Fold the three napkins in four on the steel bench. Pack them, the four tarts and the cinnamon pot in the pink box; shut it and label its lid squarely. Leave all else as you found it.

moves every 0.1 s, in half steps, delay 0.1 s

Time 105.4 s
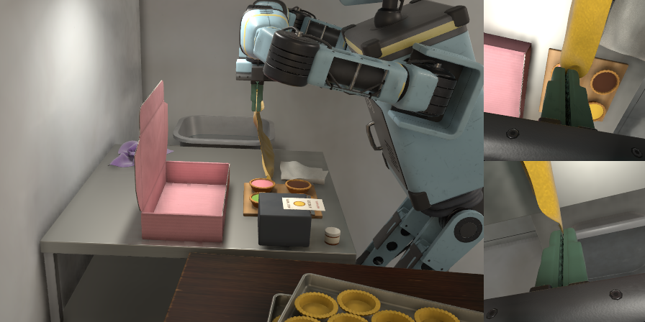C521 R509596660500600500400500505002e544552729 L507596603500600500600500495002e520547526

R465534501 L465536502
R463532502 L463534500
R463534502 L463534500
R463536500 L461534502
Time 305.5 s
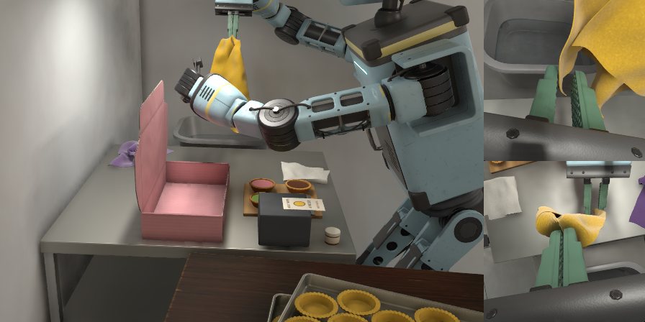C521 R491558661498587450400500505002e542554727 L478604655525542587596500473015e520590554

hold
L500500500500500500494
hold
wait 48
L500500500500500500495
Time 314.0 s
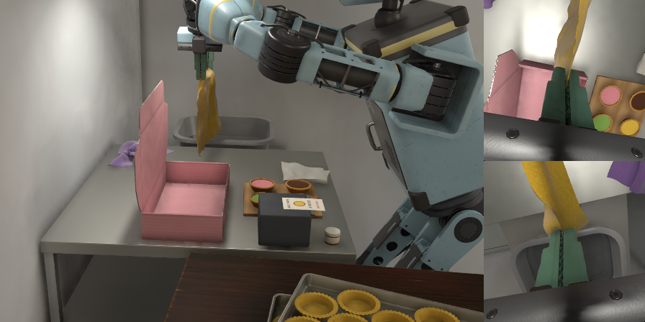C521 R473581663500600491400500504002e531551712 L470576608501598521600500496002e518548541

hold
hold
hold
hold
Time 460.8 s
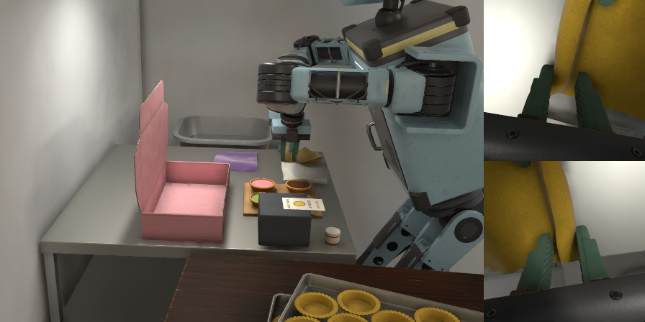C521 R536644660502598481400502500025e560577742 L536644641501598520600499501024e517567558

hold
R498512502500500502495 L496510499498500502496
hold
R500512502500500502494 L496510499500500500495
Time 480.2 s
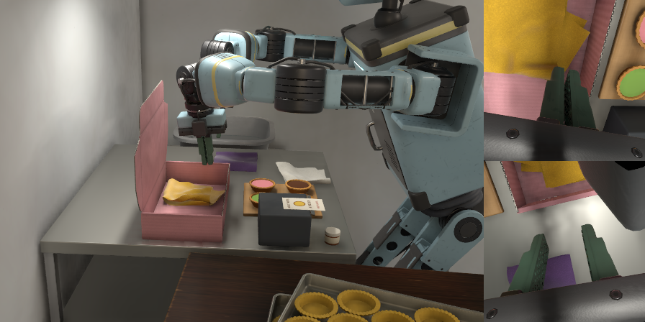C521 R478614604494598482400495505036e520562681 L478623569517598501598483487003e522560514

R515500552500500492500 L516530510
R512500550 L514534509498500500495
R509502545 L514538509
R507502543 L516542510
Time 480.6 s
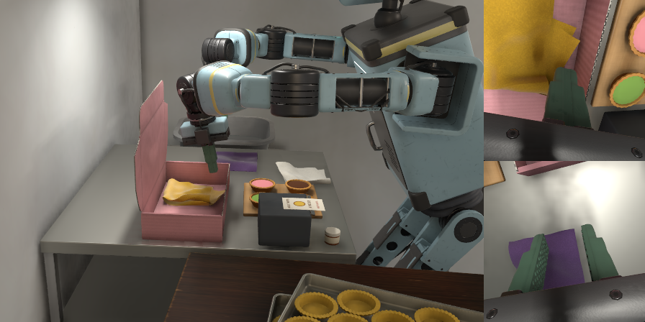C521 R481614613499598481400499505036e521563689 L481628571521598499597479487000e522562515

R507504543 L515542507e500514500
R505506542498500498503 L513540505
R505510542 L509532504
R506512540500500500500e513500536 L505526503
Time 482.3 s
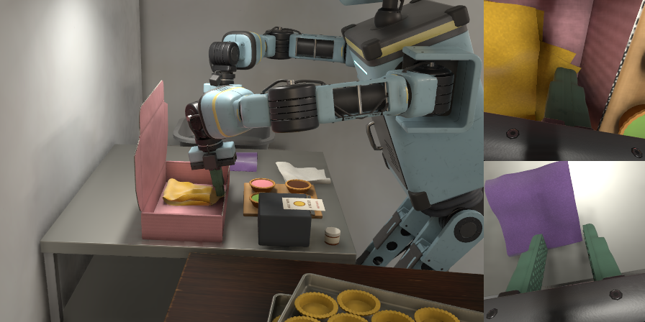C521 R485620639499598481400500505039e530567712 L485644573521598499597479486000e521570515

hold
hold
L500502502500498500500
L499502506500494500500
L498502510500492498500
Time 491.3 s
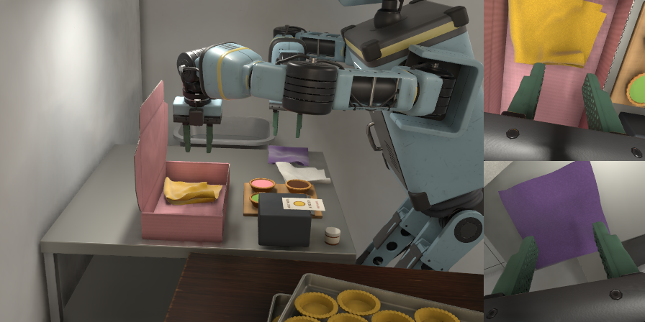C521 R534627647500600500403500523056e538566724 L471612566501599516600500495040e527557504

R470478461500528500497 L501484469515500499500
R465476455500532500500 L501482466516500500500
R462476451500534500500 L503480466518500500500e527504463
R459474446500536500500 L504480464519500498500e528502465
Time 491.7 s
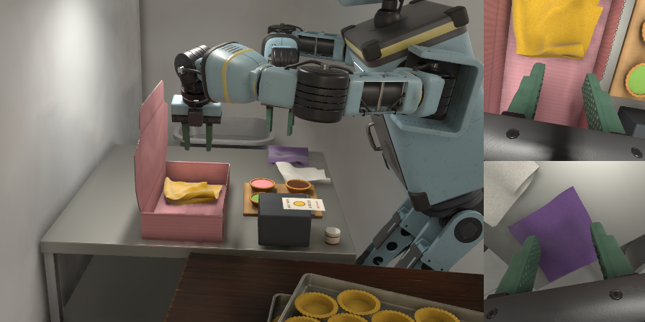C521 R527622638500600500410500543053e532564716 L471608559501596527600500495040e531558498

R459474446500538500495 L504482462519500498500e528504467
R457478445500538500500 L502484464520500500500
R457484443498538500500 L503488466520500500500
R459486446498536502500 L504488470519500498500
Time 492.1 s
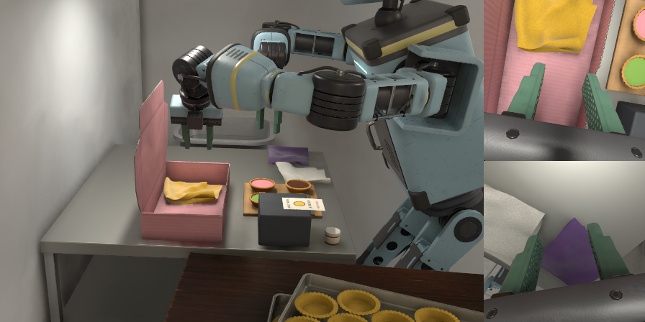C521 R516616624501600500428500570048e525560701 L472604550502590543600500495040e538560489

R462490449500534502496 L504492472519500498500
R462496449500532500500e485494448 L505494477518500500500
R461502446500530500500e486494442 L507498479518500500500
R459504444500532500500 L508500481518500500500
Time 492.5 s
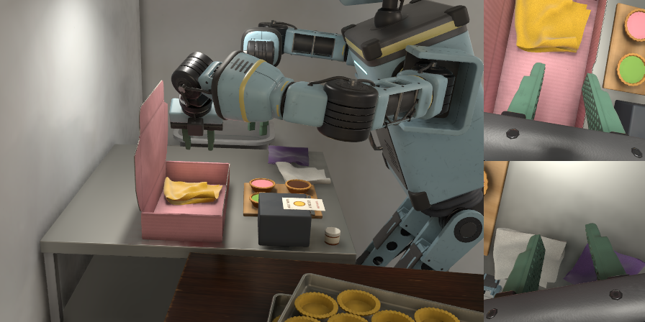C521 R508615613501600500448500585044e521559688 L473603545503584555600500495040e543563484

R460502442500534502500 L508500483518500500500
R458506442500534502500 L507502485515500499500
R456506441500532502496 L506500491511500498500
R458506442498532500500 L503500495
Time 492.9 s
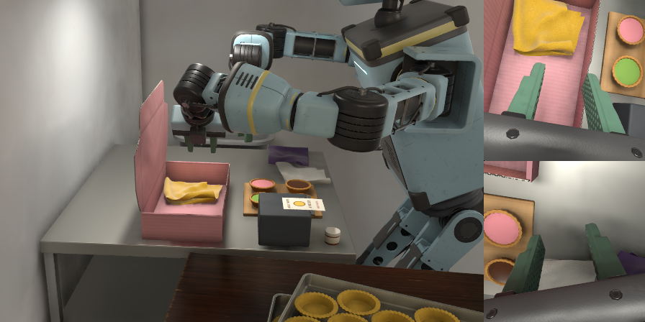C521 R498616600500600501471499596040e520560674 L475603542503577564600500495040e546566481

R461508442498530500500
R463508445500528502500
R466508450500526502500
R469506456500524500500e511502441
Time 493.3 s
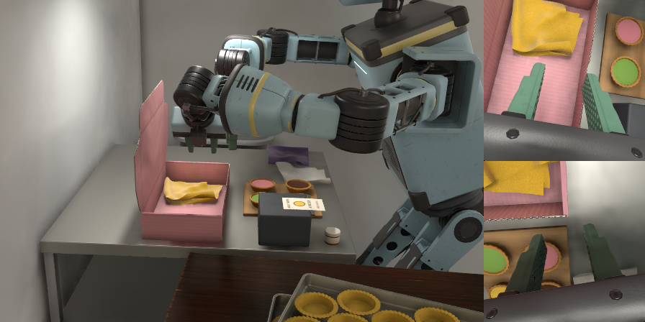C521 R491618590500600500490500599040e520562662 L475603542503577564600500495040e546566481

R473506463500520500497e512498447
R480504471500514502500
R486504479500510502500
hold
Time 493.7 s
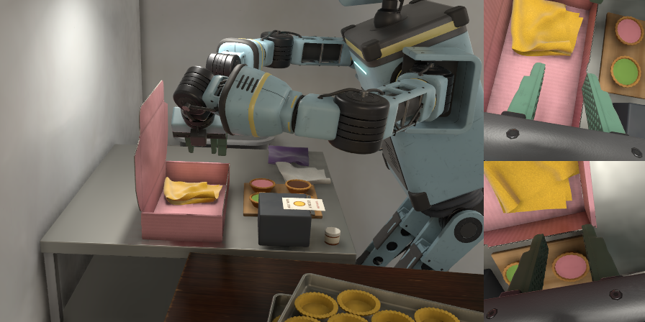C521 R485619582500600500504500600037e523562649 L475603542503577564600500495040e546566481

hold
R500500500
hold
R498502498
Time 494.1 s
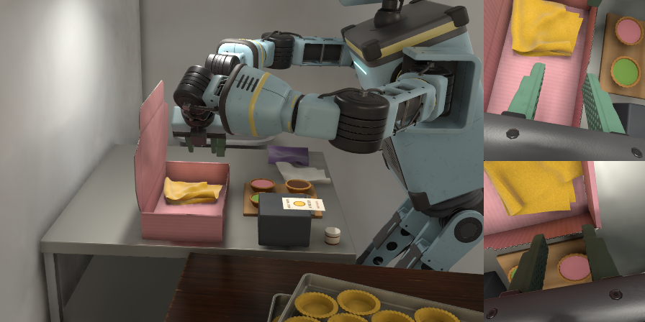C521 R485619582500600500505500600037e523562648 L475603542503577564600500495040e546566481

R497512495500500502500
R495524495499498504500
R493534492499496504500
R494542490501494504500
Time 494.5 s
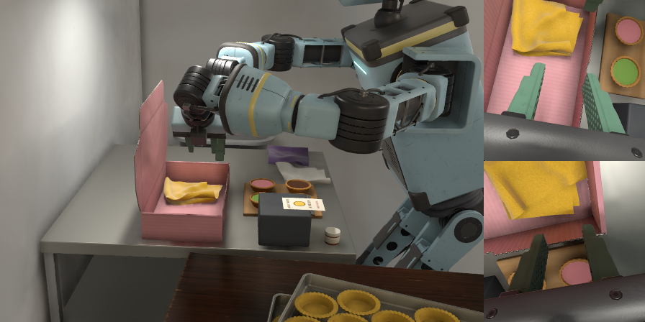C521 R484622581498600500504500600037e523564648 L475603542503577564600500495040e546566481

R494546489501494506500
R492546488499496506500
R492546490499496504500
R493546492501496504500
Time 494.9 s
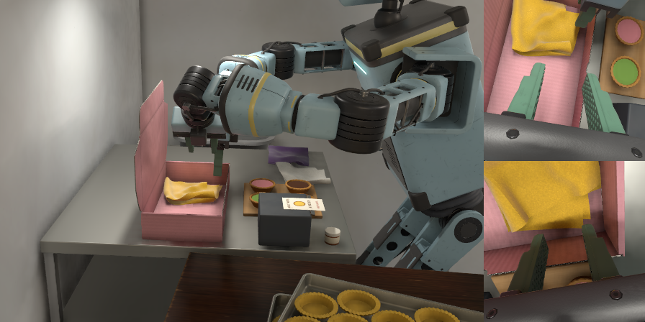C521 R482633578495600500499500600037e524570644 L475603542503577564600500495040e546566481

R495540495
R497534495499498504500
R498528498
R500524500
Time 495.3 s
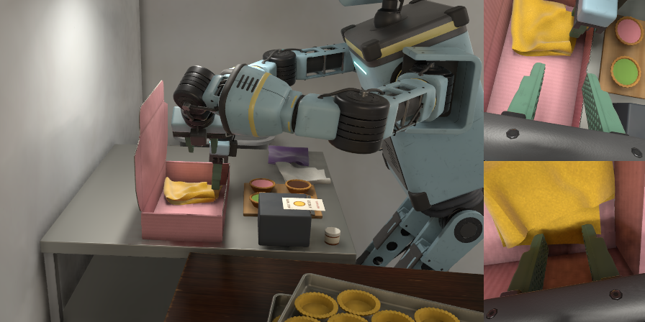C521 R482641577492600500498500600037e525575643 L475603542503577564600500495040e546566481

R500522500
R500518500
R500514500
R500510500
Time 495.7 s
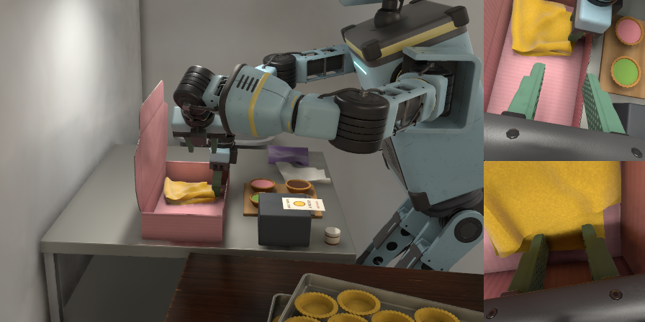C521 R482645577492600500498500600037e525577642 L475603542503577564600500495040e546566481

R500510500500500498497
R500510500500500498504
hold
R502510500500500500506
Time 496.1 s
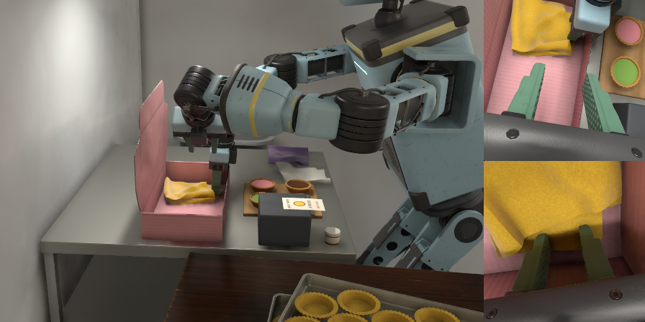C521 R481645577492600500498500600031e526577642 L475603542503577564600500496040e546566481

hold
R502510500500500500505
hold
R500510502500500500505
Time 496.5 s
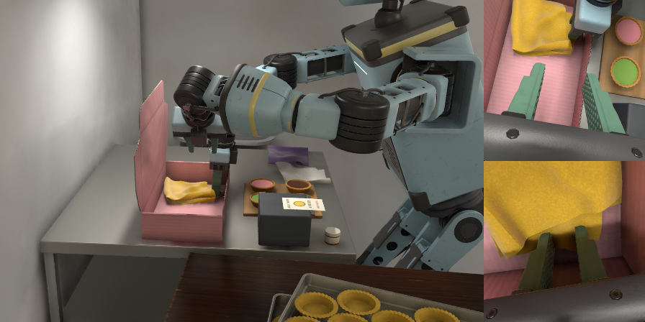C521 R482645577492600500498500600024e526577642 L475603542503577564600500495040e546566481

hold
R500510500500500498506
hold
R502510500500500500505
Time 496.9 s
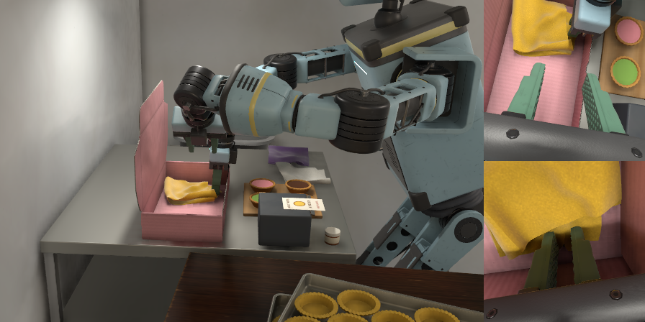C521 R482645577492600500498500600016e526577642 L475603542503577564600500495040e546566481

hold
hold
R500510500500500498506
hold
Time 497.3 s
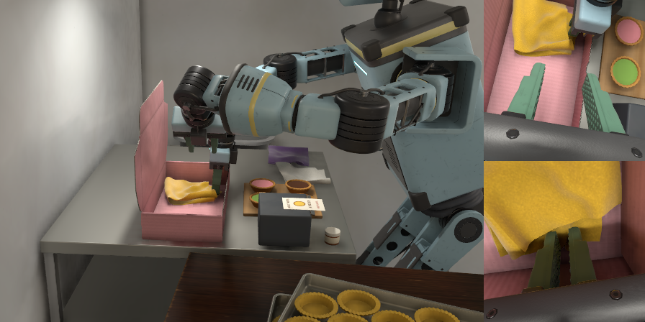C521 R482645577492600500498500600008e526577642 L475603542503577564600500495040e546566481

hold
hold
R502510500500500500504
hold
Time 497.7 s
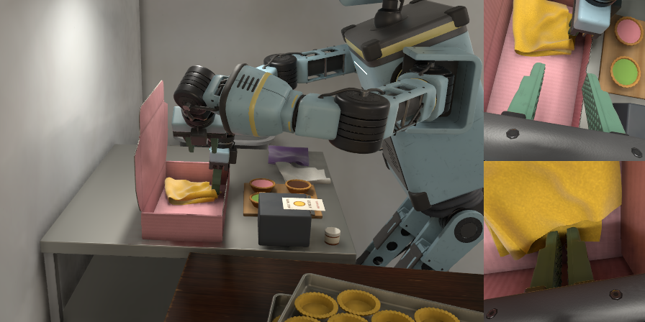C521 R482645577492600500498500600004e526577642 L475603542503577564600500495040e546566481

hold
hold
R500510502500500500490
hold
hold
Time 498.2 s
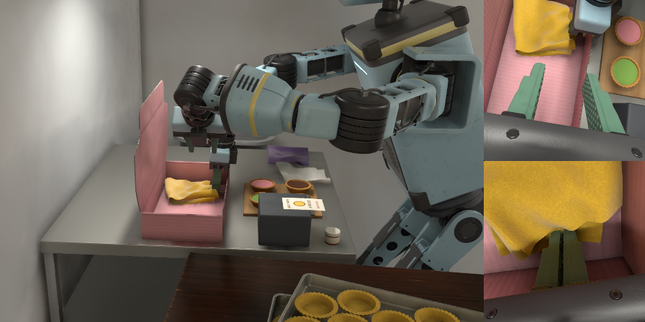C521 R482645577492600500498500600002e526577642 L475603542503577564600500495040e546566481

hold
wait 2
R500504502
R500496502
R497486503500500502500
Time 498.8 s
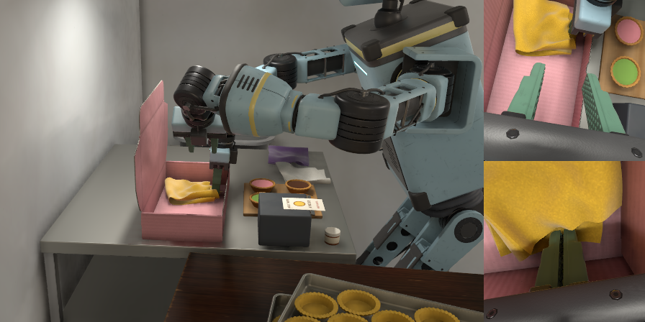C521 R482644577492600500498500600002e525577642 L475603542503577564600500495040e546566481

R497476503499500504500
R497472503501500504500
R496470501501500504500
R496472501499500504500
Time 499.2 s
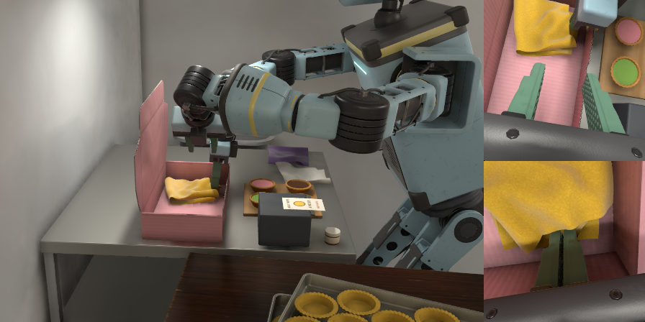C521 R481639578489599500498500600002e524574644 L475602542503577564600500495040e546566481

R495476503499500504500
R497480503
R500486502500500502500
R500494500
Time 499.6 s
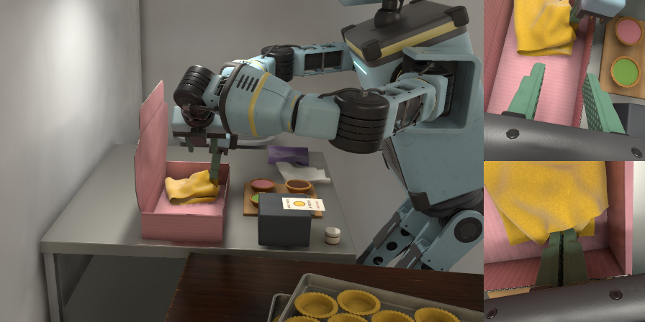C521 R480634578487599499498500600002e524571646 L475603542503577564600500495040e546566481

hold
hold
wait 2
R500510500500500498500
R500518502501500496500
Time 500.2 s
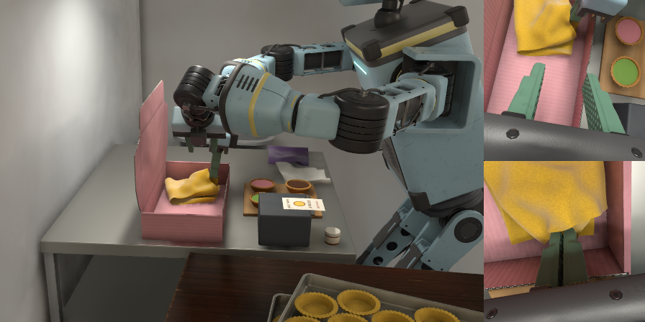C521 R480634578486599499498500600002e523571646 L475603542503577564600500495040e546566481

R502526502501500494500
R501528504499500494500
R501528504499500494500
R499528504501502494500
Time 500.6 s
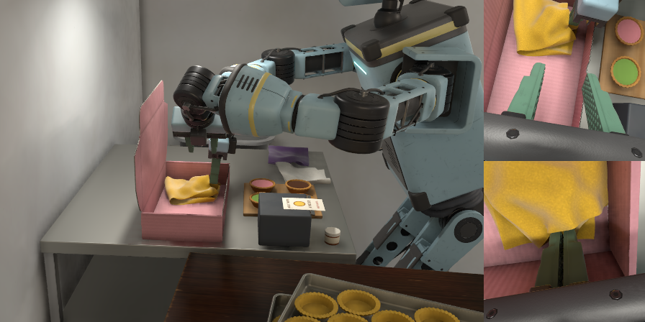C521 R480639579490600500497500600002e524574645 L475603542503577564600500495040e546566481

R500522502501502494500
R500514502501500496510
R500508500500500500508
R500504500500500500500
